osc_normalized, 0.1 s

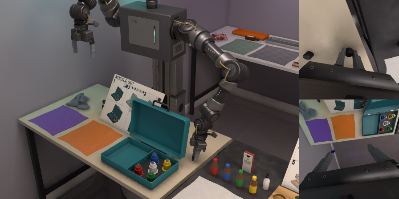R 520 -85 551, 0 0 -100, 0 100 0, 110. L 326 469 19, 13 -12 -98, 71 71 0, 23. Base. Camera 1756 1243 1230, -71 -53 -47, -59 81 -2

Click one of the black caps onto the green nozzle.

[0.000, 0.000, 0.000, 0.000, 0.000, 0.000, -1.00, -0.006, 0.020, 0.075, 0.000, 0.000, 0.000, 0.99, 0.000, 0.000, 0.000]
